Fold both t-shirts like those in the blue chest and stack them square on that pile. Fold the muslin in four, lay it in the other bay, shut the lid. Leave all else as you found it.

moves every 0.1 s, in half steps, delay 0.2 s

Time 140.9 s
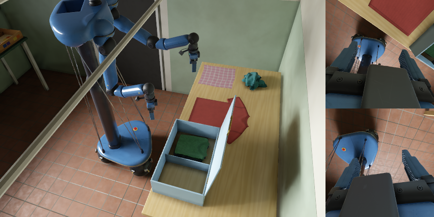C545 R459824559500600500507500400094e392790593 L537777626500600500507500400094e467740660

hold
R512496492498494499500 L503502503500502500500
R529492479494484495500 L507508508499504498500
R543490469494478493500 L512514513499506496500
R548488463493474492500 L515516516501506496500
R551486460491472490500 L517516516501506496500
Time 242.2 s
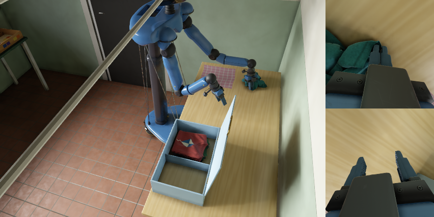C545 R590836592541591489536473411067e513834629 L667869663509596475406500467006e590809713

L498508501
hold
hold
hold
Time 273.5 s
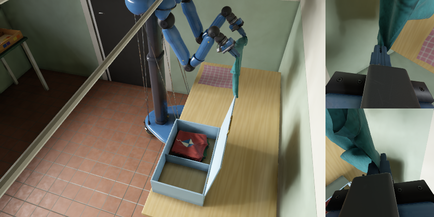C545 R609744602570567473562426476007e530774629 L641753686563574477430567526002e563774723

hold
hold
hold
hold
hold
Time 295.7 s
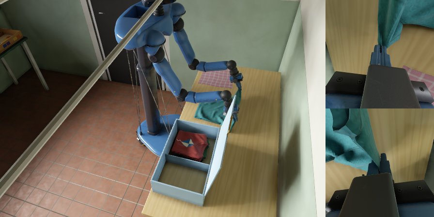C545 R610849557538591485586459468007e514813592 L637851647538591486415541533002e546816690

hold
hold
hold
L501500502
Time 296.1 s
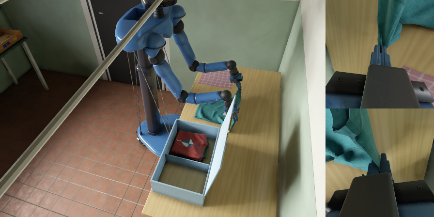C545 R610849557538591485586459468007e515816592 L637851647538591486415541533002e546819690

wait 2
L500500500
hold
R502502499 L500502500
R509508495 L506508498501500504500
R517516489501500502500 L510516499502500508500
R525522484503500503500 L514520498502500508500
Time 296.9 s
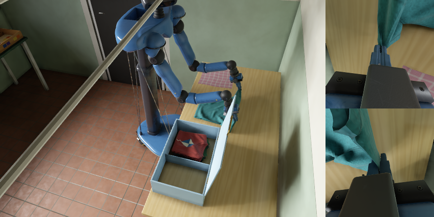C545 R610849557538591486586460468007e515816592 L637851647538591486415541533002e546819690

R529526485503502503500 L514524498502500508500
R529526485501502504500 L513524496503500510500
R527526484501500504500 L513526496505500509500
R527528484501500504500 L516526497505500509500
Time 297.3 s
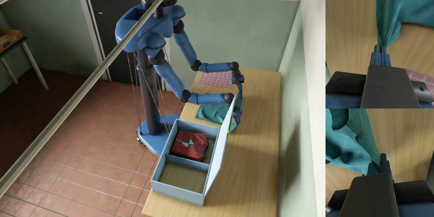C545 R615854554536592487586462467007e520813589 L640856646533594487413535533002e551816688

R527530484501500504500 L516526497503500510500
R527528486501500504500 L514524498503500510500
R525526486 L514522498505500509500
R521524487501500502500 L512520499504500507500
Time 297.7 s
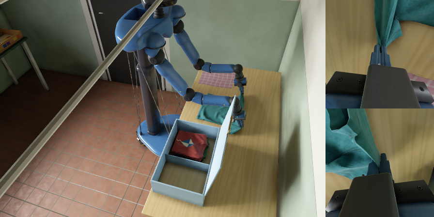C545 R621861551533594488587465466007e527807586 L644862645526596490410528534002e557813686

R516520489501500502508 L510516499502500506513
R510510493 L508508500501500504500
R507502496500500500518 L506502500501500502522
R512498497499500498500 L512500497
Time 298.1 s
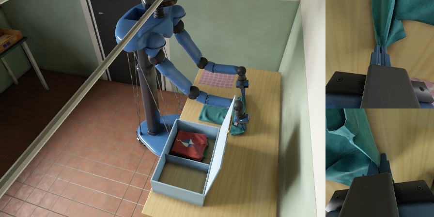C545 R626867548531594488588467466007e534800583 L646867644520598492409521535002e562808684

R519498494498500494513 L517500495502500499524
R523500493498500494500 L522498491
R523492493499500496504 L522492489499498498504
R512462497501506496500 L512462492497494497500
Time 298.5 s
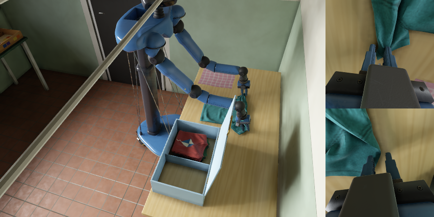C545 R629867547532594488587465466026e537797582 L649867644519598492409520535027e566805682

R497436503502512493504 L499434498494488495504
R488426508507516494500 L493424498492482494500
R484428511509520495505 L488430495490478495505
R483434513511526495500 L489434491487474498500
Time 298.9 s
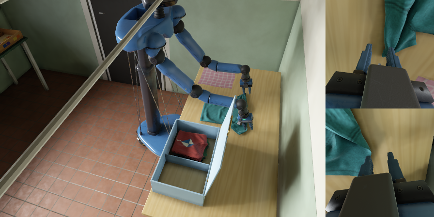C545 R632860546535593486584462462034e537798583 L652859642522597491407523530035e567804681

R480440518515530495505 L486438487486468502505
R477440521518534497500 L484438482486466502500
R472442525518534497504 L479442477484466503504
R467448529518532497500 L476448476484466501500
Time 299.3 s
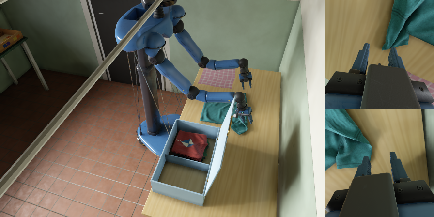C545 R628844549537592488574463444044e533802584 L649844641526596487404527508045e564806682

R463456530518532497505 L474454474485466500505
R462466532516532497500 L473466471486468502500
R463474532514530498503 L473476471486472502503
R465484531514526498500 L475484472488474501500
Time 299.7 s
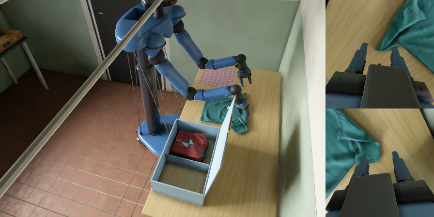C545 R621833555537593491555470422053e529806586 L644833635529594483406525479054e562807680

R471492529512520499500 L478490475490478501500
R482496518508512500500 L487496485494488500500
hold
R499500498500500500500 L500500500
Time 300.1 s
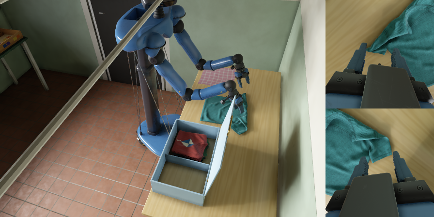C545 R614829562537593493538478410056e524810590 L639829629532593481412521458057e559809678

hold
R496500501498498501500 L495502504502502501500
R474506510497490503500 L474508512504508501500
R449516519495484506497 L451514519506516500497
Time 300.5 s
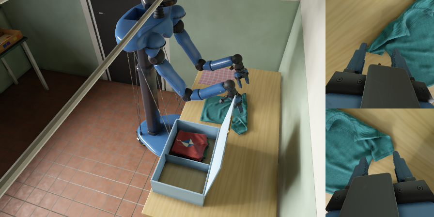C545 R613829563537593493536479409056e524810590 L638829628532593480412521457057e558809678

R435520526496480507500 L438518522509522502500
R429522529494476508500 L433520526509524503500
R427524528492474509500 L427524528511524503500
R423526529493474510500 L425526528511526503497
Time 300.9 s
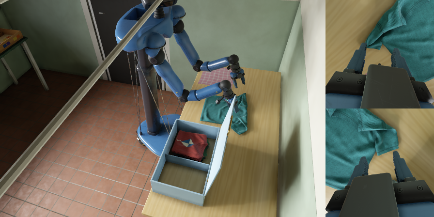C545 R604832566534594494547478414056e517815592 L629832632529594481408522468054e552814681

R419526530493474510497 L423526529511528503500
R418528533493472510496 L422528531511528503500
R416528533493472510500 L420528532513528502500
R415526531495472510500 L420526532513528502497
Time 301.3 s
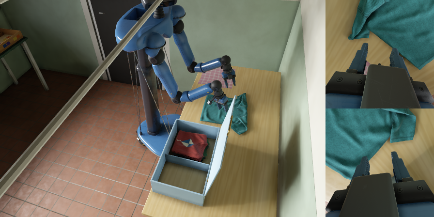C545 R587837573529596495564477427050e504821597 L613837638524596484403523489051e541820687

R419526530495472510500 L422526531511526503500
R423526529493474510497 L425524528511526503500
R427524528492476509500 L429524527511526503500
R431522527494478508500 L433522528509524503500
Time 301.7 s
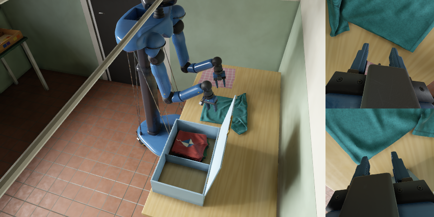C545 R568843580523597496580479444049e488826602 L595843646520597488403521511048e528825695

R436520523496480507500 L441520526509520502500
R447518518496482507500 L449518519509516502497
R470510511497490505500 L472510510504510501500
L492502502
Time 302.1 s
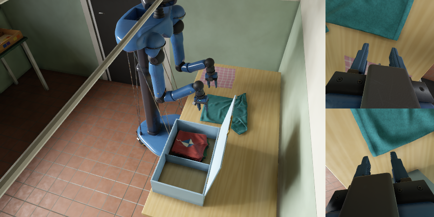C545 R553848586518598494590481460046e473827607 L580848652517598492407519531048e517827703

R502500499500500500500
hold
hold
hold
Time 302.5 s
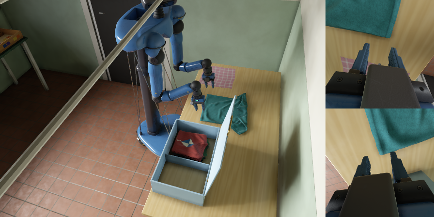C545 R549850587516598494592482464046e470827608 L577849653516598493408518535045e514827705

hold
R499502498500500500497 L500502500501500502500
R505518490501498504500 L496518493501500504500
R511534482502496508500 L491534484502500508497
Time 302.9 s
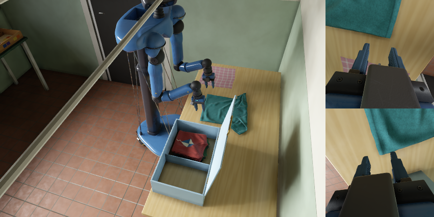C545 R549850587516598494592482464046e470827607 L577849653516598493408518535045e514827705

R512544478503496512500 L488546481505500511500
R510550478503496512500 L489552483505500511500
R506554484503496512496 L490554488503500512500
R502554491503496512500 L492552494503500512500
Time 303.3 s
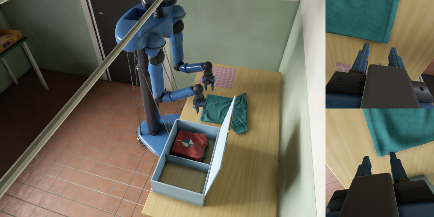C545 R551856584511599496593488466043e473827607 L575856650511599496407512535045e515827704

R501550498 L495548497
R500542500501498502500 L498542501501500502500
R498524501 L500524500
L500506500500500500497
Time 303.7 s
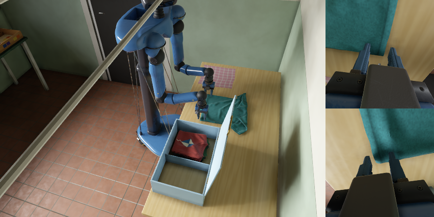C545 R552868582504600499595496469039e475827606 L574868648503600499407504536042e516827704

hold
hold
R500504500501500502493 L500502500500500500494
hold
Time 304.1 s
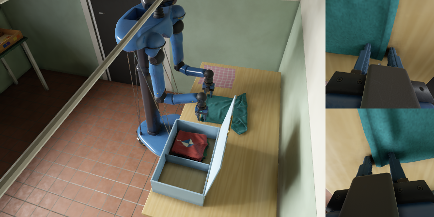C545 R552871582504600499595496469039e475827606 L574871648504600499407504536039e515827704

L499502502501500502500
R498504501500500500500
hold
hold
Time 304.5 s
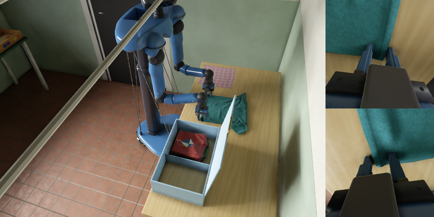C545 R552871582504600499595496469039e475827606 L574871648504600498407504535033e515827704

R498504501501500502492 L498502501500500500493
hold
L499502502501500502492
hold
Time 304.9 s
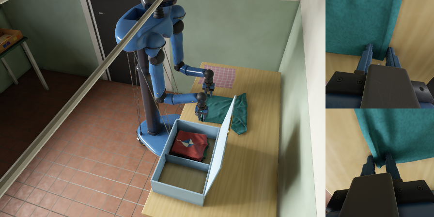C545 R552871582504600499595495469025e475827606 L574871648504600498407504535033e515827704

hold
R498504501501500502494 L498504501500500500494
hold
hold
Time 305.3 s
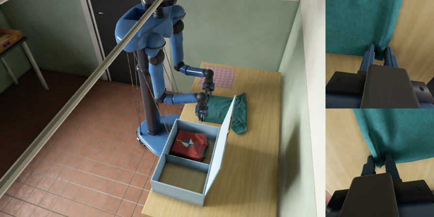C545 R552871582504600499595496469025e475827606 L574871648503600498407504535025e515827704

R496504501501500502493 L498504501502500501493
hold
L499504502501500502500
hold
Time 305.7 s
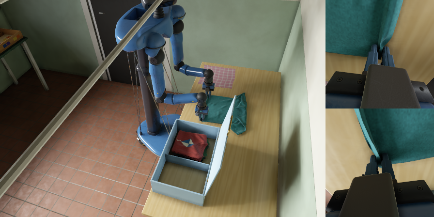C545 R552871582504600499595496469013e475827606 L574871648504600498407504535013e515827704

hold
R498504501501500502495 L498504501501500502495
hold
L499504502
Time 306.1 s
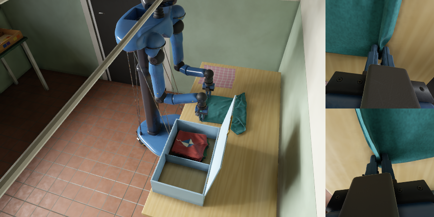C545 R552871582504600499595496469013e475827606 L574871648504600498407504535013e515827704

hold
hold
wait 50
R499480498498504494500 L506480500498500494500
R503454495496506487500 L516456497496500487500
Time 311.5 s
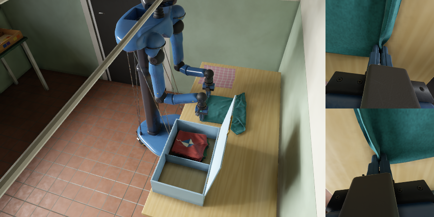C545 R552871582504600499595496469007e475827606 L574871648503600498407504535007e515827704

R505440494495506483495 L521444494495500483495
R507438494492506481500 L525440493495500483500
R513438494493504483500 L529440492493500483500
R519440492496502487500 L532440488494500485500
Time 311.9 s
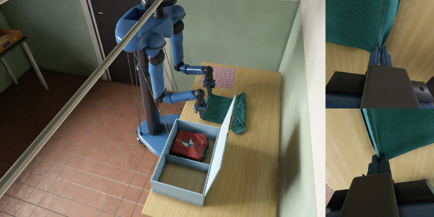C545 R553861581514599495593485466006e473827607 L577861647513599495407514535006e515827704

R528438488496500487500 L536438487496500487500
R535438485494500485500 L540438486496500487500
R543436483494500485500 L544436485495500485500
R549434481494500485500 L547434482493500483500
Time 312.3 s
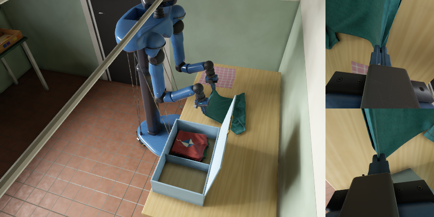C545 R558847578525596491590473465004e475827606 L585847645524597490410526534003e518827701

R554434478493500483500 L549434481493500483500
R558434477495500483500 L553432482495500483500
R560432478495500483500 L555432482495500483500
R560432478493500483500 L555432480493500483500
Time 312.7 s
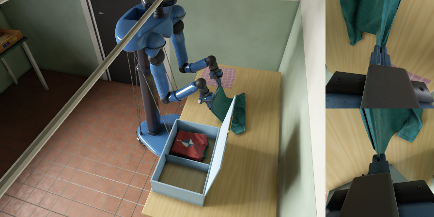C545 R569832574536592486586461467004e485826603 L595833641536592486414538533003e526825695

R558432477494500485500 L555432480494500485500
R556432477494500485500 L555430480495500485500
R554432478496500487500 L556430479496500487500
R555432480497500488500 L556432479495500489500
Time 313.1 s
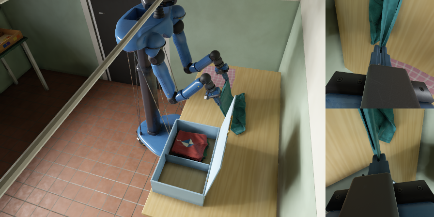C545 R582817569547587482581450469004e499823598 L608817636546587482419549531003e535822687

R556432477495500489500 L557434481495500489500
R558434479495500489500 L559434481497500488500
R558436479497502488500 L558434479497500488500
R556436477497502488500 L556436479497500488500
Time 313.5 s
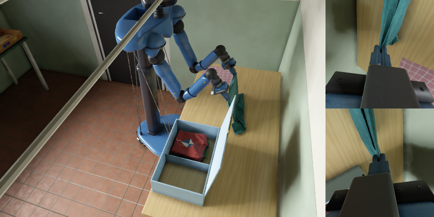C545 R594802564554582480577443471004e513817593 L620803632553582479423557529003e547815679

R554436478495500489500 L555438482495498489500
R555438480495500489500 L555438480495500489500
R553440480497500490500 L555440480497500488500
R553440480497500490500 L553440482497500490500
